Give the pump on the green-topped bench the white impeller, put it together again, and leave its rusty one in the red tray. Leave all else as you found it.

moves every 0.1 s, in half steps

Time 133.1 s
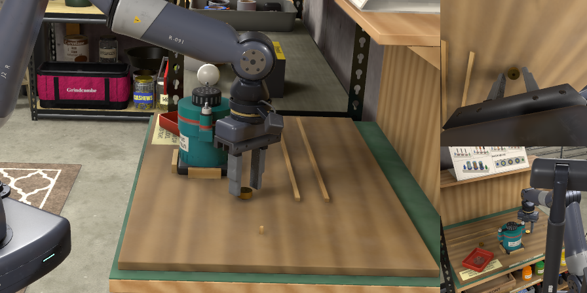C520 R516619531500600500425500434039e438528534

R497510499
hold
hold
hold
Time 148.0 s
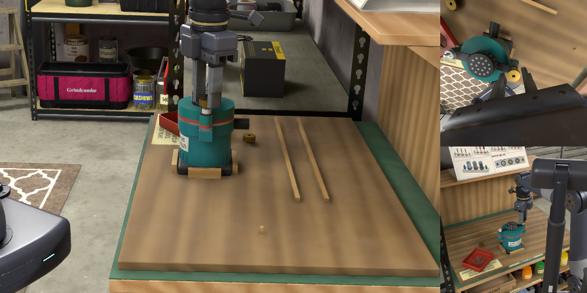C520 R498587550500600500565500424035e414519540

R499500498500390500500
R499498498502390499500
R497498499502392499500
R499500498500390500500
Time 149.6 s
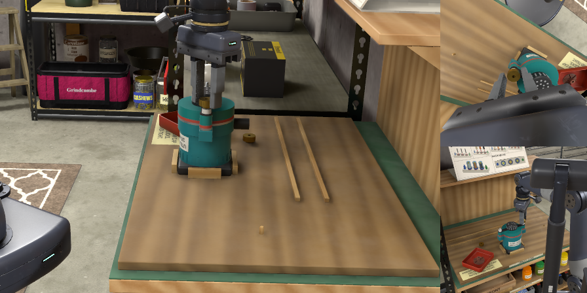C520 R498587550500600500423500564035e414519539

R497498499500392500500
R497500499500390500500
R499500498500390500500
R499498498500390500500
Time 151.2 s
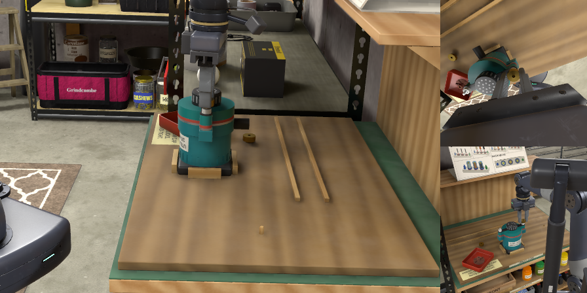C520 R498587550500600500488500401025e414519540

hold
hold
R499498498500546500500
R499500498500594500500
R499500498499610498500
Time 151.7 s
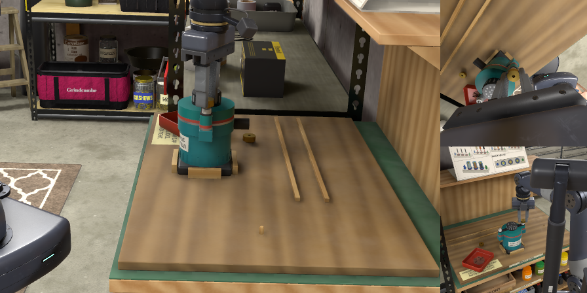C520 R498587550500600500456500410025e415519540

R499500498499610498500
R499500498499610498500
R499500498499610498500
R499500498500608500500
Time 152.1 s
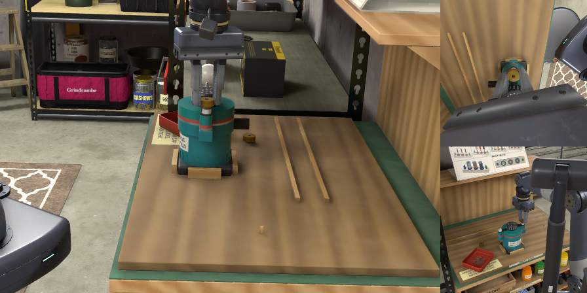C520 R498587550500600500404500472025e414519539

R497500499500610500500
R497500499500610500500
R497500499498612501500
R497500499498612501500
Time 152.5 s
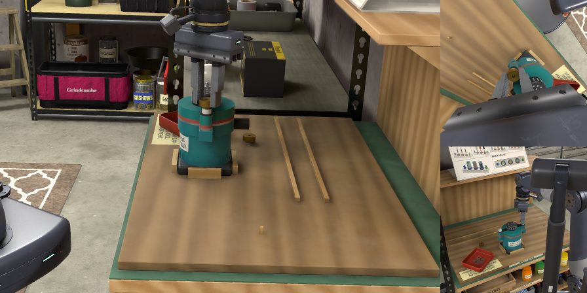C520 R498587550500600500415500552025e414519539

R497500499499610498500
R497500499499610498500
R497500499498610501500
R497500499498610501500
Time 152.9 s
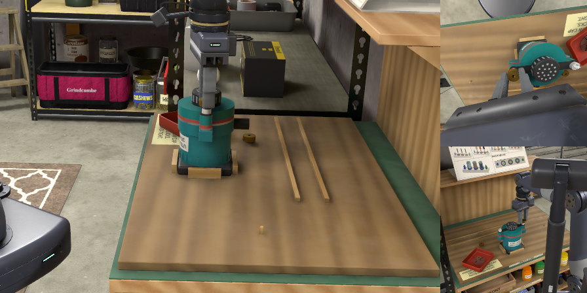C520 R498587550500600500491500600025e414519539

R497500499500610500500
R497500499499610498500
R497500499497610499500
R497500499498610501500
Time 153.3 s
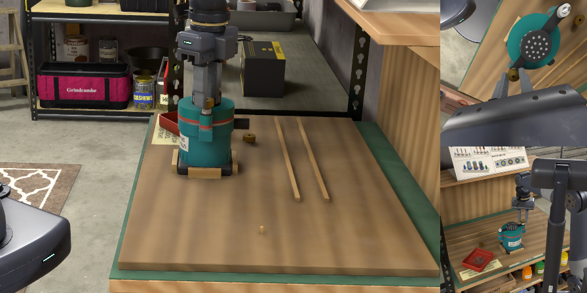C520 R498587550500600500559500580025e414519539

R497500499500610500500
R497500499500610500500
R497500499500610500500
R497500499500610500500
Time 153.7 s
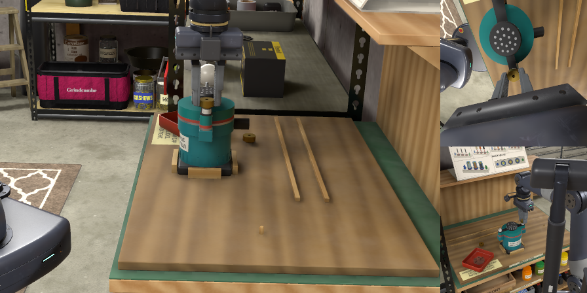C520 R498587550500600500600500501025e414519539

R497500499498610501500
R497500499498610501500
R497500499500610500500
R497500499500610500500
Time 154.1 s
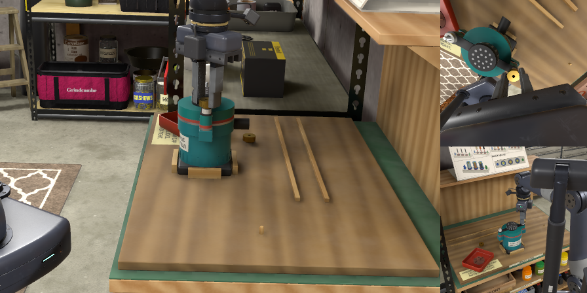C520 R498587550500600500568500426025e414519539

R497500499499602498510
R497500499499564498509
R499500498500522500500
R499498498
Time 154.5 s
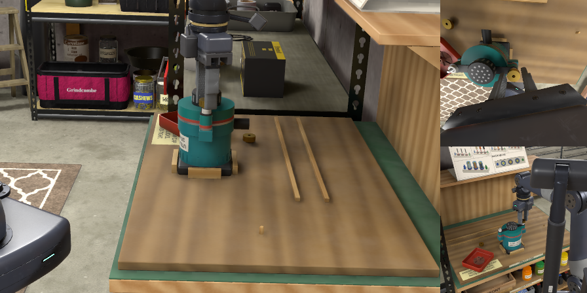C520 R498587550500600500535500406034e414519539

hold
hold
hold
R499500498500454500500
R499500498500408500500
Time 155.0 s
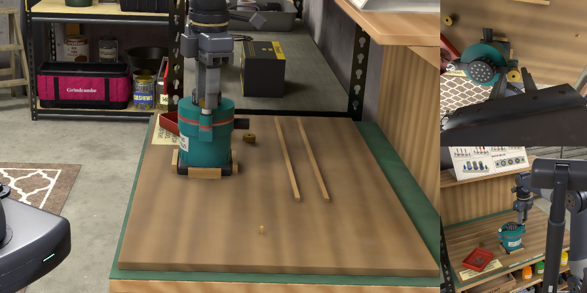C520 R498587550500600500547500412034e414519539

R499498498500392500500
R497498499500392500500
R497498499500390500500
R497500499501388502500
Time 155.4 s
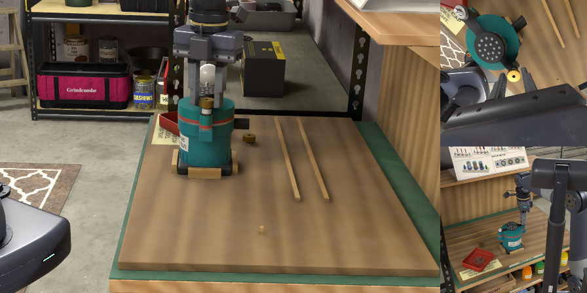C520 R498587550500600500597500475034e414519540

R499500498501390502500
R499498498502390499500
R499498498502390499500
R497498499501390502500
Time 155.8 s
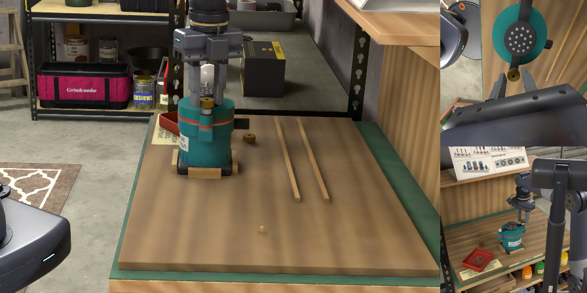C520 R498587550501600500589499545034e414519539

R497500499501390502500
R499500498500390500500
R499498498502390499500
R497498499502390499500
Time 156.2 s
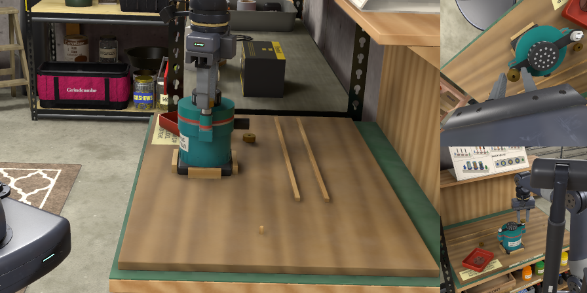C520 R498587550500600500517500599034e414519539

R497498499500390500500
R499500498500392500500
R499500498501390502500
R499500498500390500500
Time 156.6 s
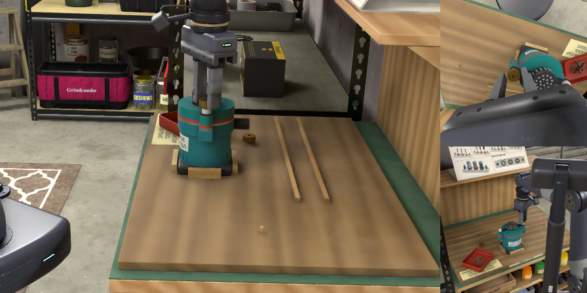C520 R498587550500600500439500579034e414519539

R497498499500390500500
R497498499500390500500
R499498498500390500500
R499500498502390499500
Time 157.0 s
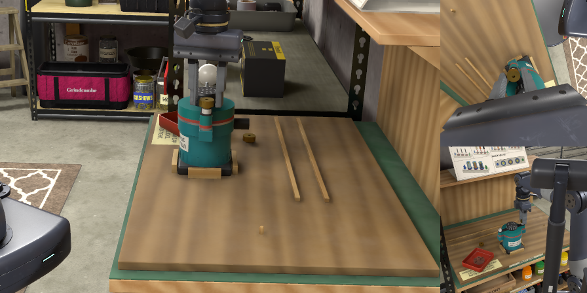C520 R498587550500600500400500508034e414519540

R497500499503390501500
R497498499501388502500
R499498498500390500500
R499498498500390500500
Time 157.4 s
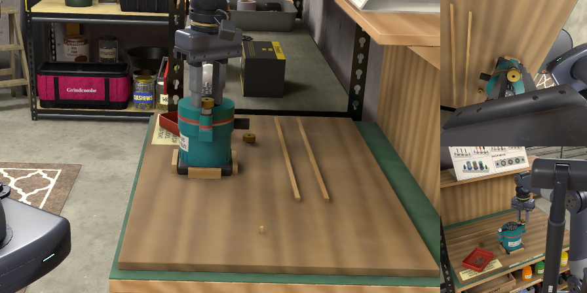C520 R498587550500600500427500432034e415519540

R497498499502390499500
R497500499502398499500
R499500498500438500500
R499500498500476500500
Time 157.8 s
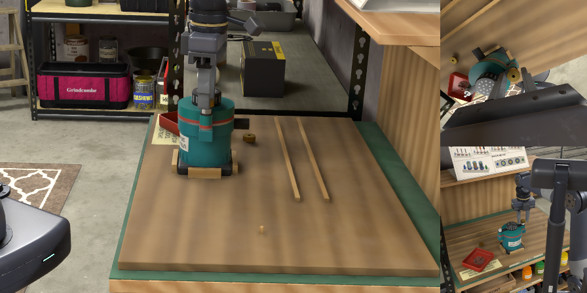C520 R498587550500600500486500401034e414519540

hold
R497498499500500500483
R497498499500502500500
hold
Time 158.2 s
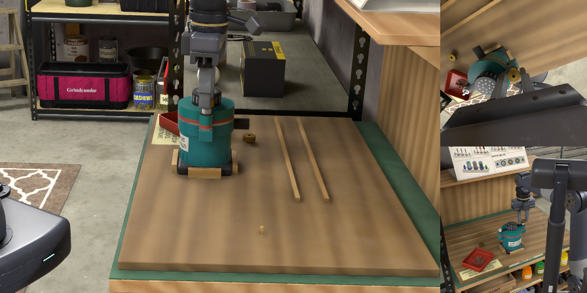C520 R498587550500600500488500401026e414519540

hold
hold
hold
R499498498500546500500
R499498498500592500500
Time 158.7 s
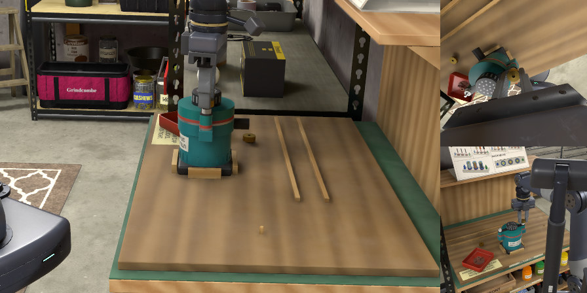C520 R498587550500600500474500403025e414519540

R499498498499608498500
R499498498499608498500
R499498498499610498500
R499500498500612500500
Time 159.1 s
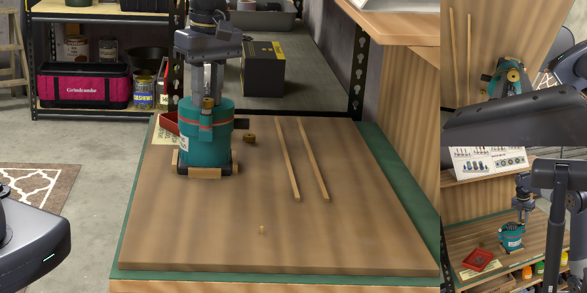C520 R498587550500600500412500453025e414519539

R499500498498610501500
R499500498498610501500
R499500498500610500500
R499500498500610500500
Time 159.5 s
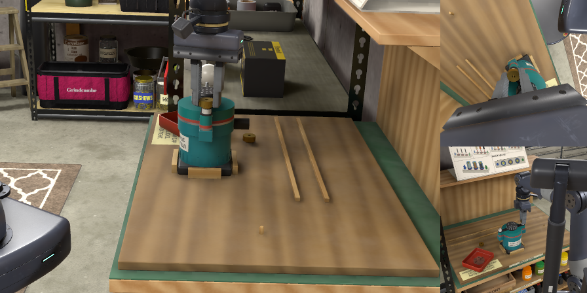C520 R498587550500600500406500533025e414519539

R497500499498610501500
R497500499498610501500
R497500499500610500500
R497500499499610498500
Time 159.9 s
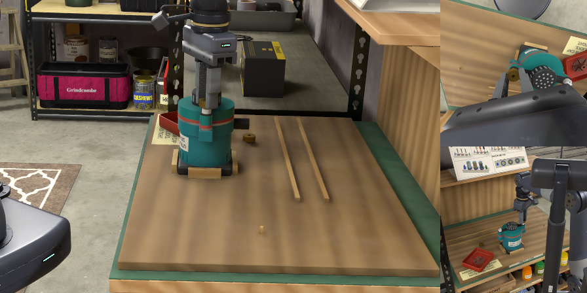C520 R498587550500600500460500592025e415519539

R497500499499610498500
R497500499500610500500
R497500499498612501500
R497500499498612501500
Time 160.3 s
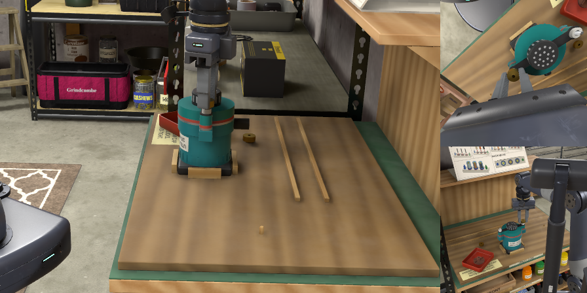C520 R498587550500600500531499595025e414519539

R497500499500610500500
R497500499500610500500
R497500499498612501500
R497500499498610501500
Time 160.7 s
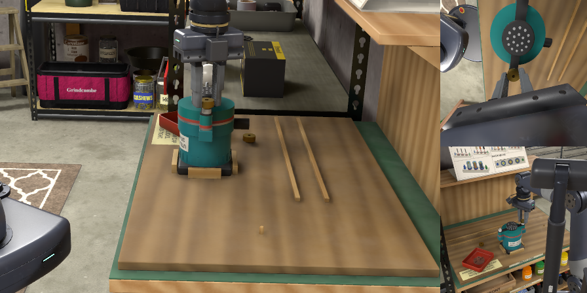C520 R498587550500600500595500531025e414519539

R497500499498610501500
R497500499500610500500
R497500499500610500500
R497500499498610501500
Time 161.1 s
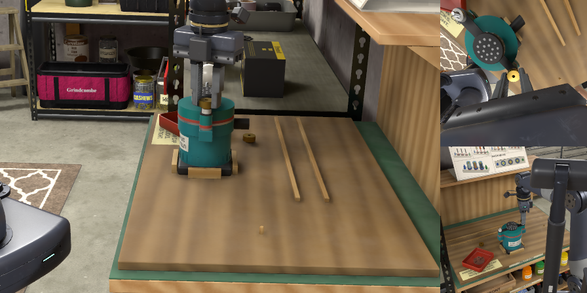C520 R498587550500600501592500461025e414519539

R497500499498610501500
R497500499497602499510
R499500498499564498509
R499498498500524500500
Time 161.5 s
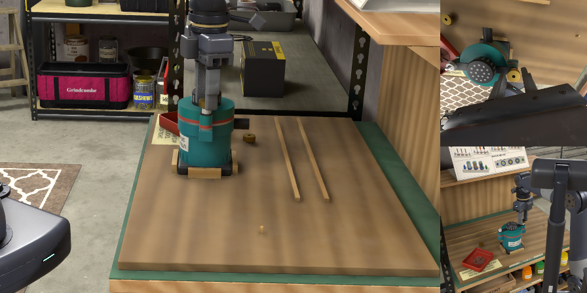C520 R498587550500600500540500408034e414519540

R499498498
hold
hold
R497498499500456500500
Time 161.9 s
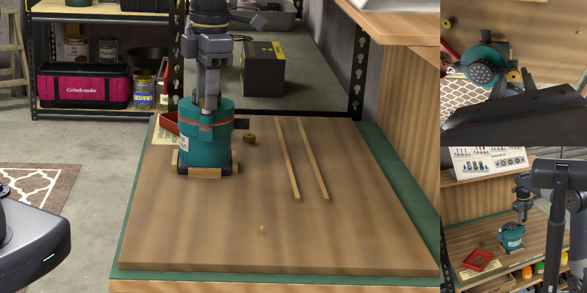C520 R498587550500600500535500406034e415519540

R497498499502412499500
R499498498502396499500
R499498498500394500500
R497500499500396500500
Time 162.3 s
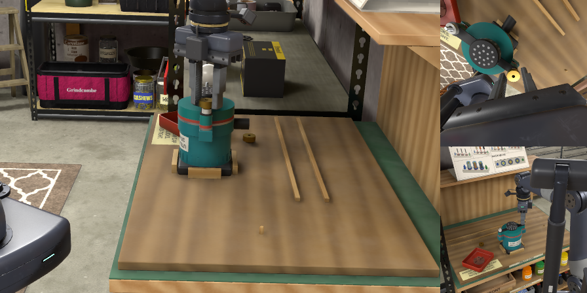C520 R498587550500600500588500453034e414519540

R497500499500396500500
R499498498501394502500
R499498498501396502500
R499500498502396499500
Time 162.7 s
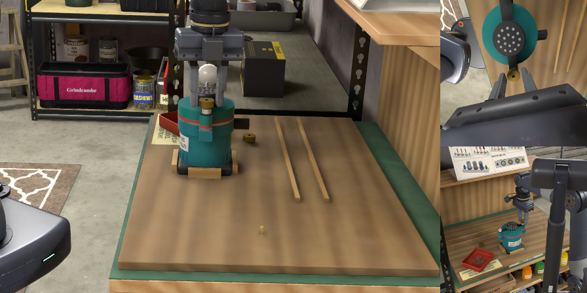C520 R498587550500600500596500529034e415519540

R497498499502396499500
R497498499500396500500
R499498498500396500500
R499498498501394502500
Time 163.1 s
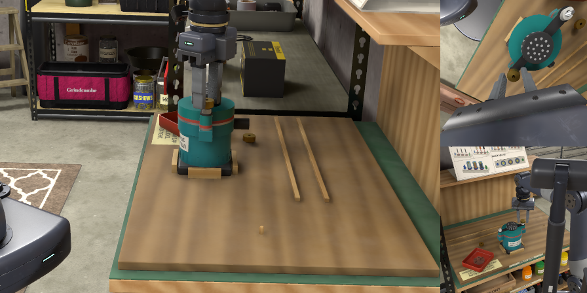C520 R498587550501600500547500588034e414519540

R497498499501396502500
R497500499500396500500
R499500498502396499500
R499498498500394500500
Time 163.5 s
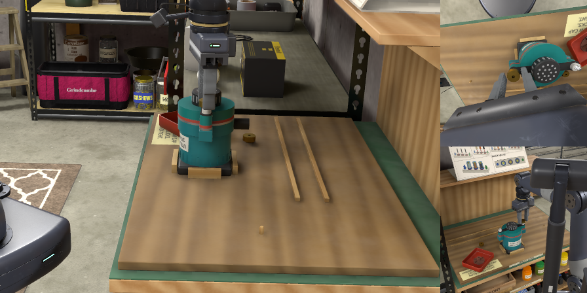C520 R498587550500600500471500596034e414519539

R499498498500402500500
R497498499500440500500
R497500499500480500500
R497500499500496500500
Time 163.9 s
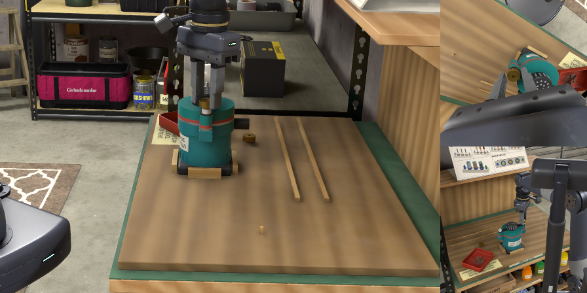C520 R498587550500600500430500572034e414519540

R499498498500500500478
R499498498
hold
hold
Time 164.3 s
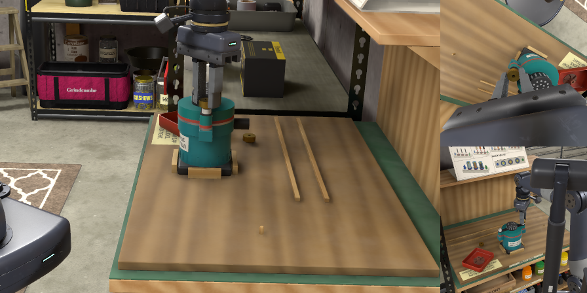C520 R498587550500600500430500572025e414519540

hold
hold
R497500499500544500500
R497500499500590500500
R497500499500608500500
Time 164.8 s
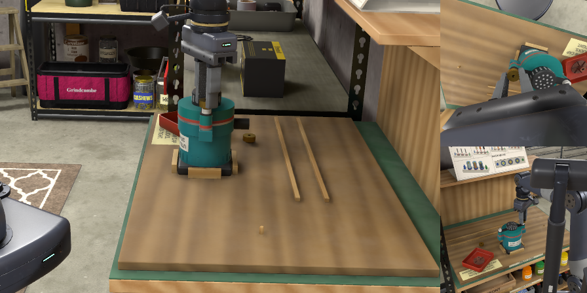C520 R498587550500600500448500586025e414519540

R497500499500608500500
R497500499500608500500
R497500499499608498500
R497500499497608499500
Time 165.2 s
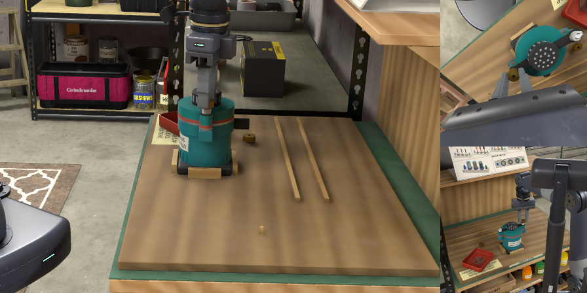C520 R498587550500600500537500593025e414519539

R497500499498608501500
R497500499500608500500
R497500499500608500500
R497500499500610500500
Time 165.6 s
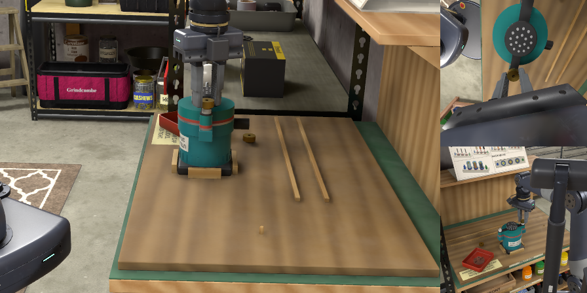C520 R498587550500600500593500537025e414519539

R497500499500608500500
R497500499500608500500
R497500499498602501500
R497500499498564501500
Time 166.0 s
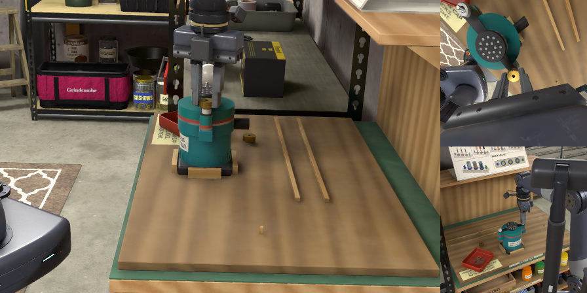C520 R498587550500600500592500461025e414519539

hold
R497500499500504500500
hold
R497500499500500500514
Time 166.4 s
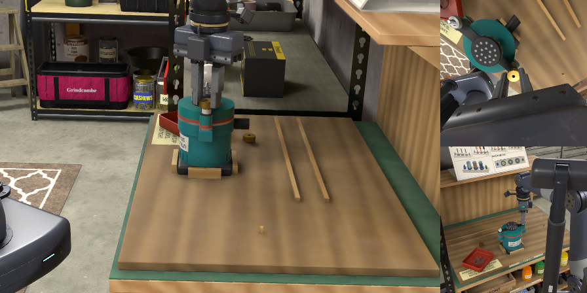C520 R498587550500600500588500452025e414519539

hold
hold
hold
hold
hold
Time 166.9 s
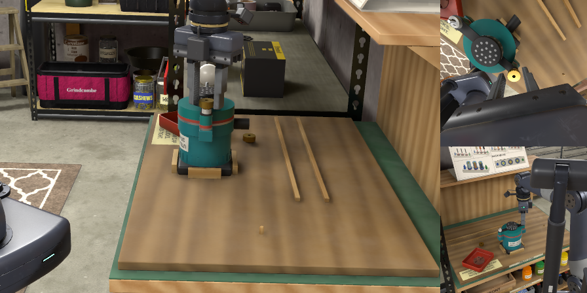C520 R498587550500600500588500452039e414519540

R499474498500492500500
R502454504500480500500
R509458520500454500500
R517474541500432500500
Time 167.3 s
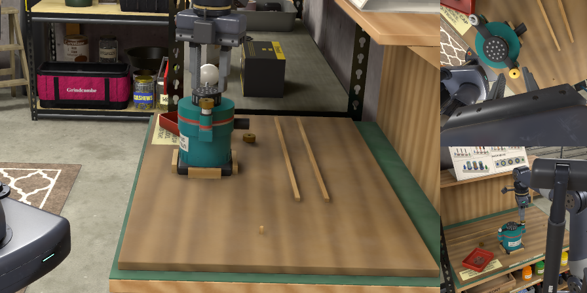C520 R499580553500600500597500475039e415519540

R527488567500422500500
R536496587500420500500
R542500598501420502500
R543500600503420501500
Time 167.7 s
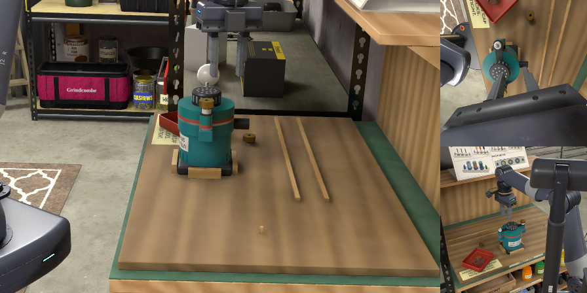C520 R507579572499600499594501535039e425523547

R541502601502420499500
R541504601502420499500
R540518594502422499500
R534538584500420500500
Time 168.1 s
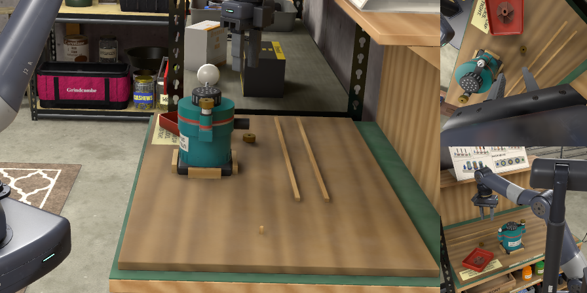C520 R517582594500600500558500582039e439532558

R524566562501420502500
R515588540503420501500
R506598515502420499500
R500598504502420499500
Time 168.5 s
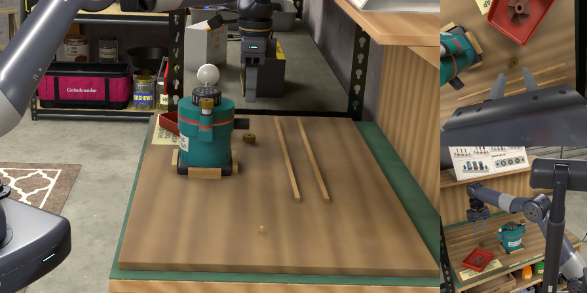C520 R520601602500600500501500600039e444538563

R497578499502420499500
R498554496500424500500
R498526496500454500500
R497508499500484500500
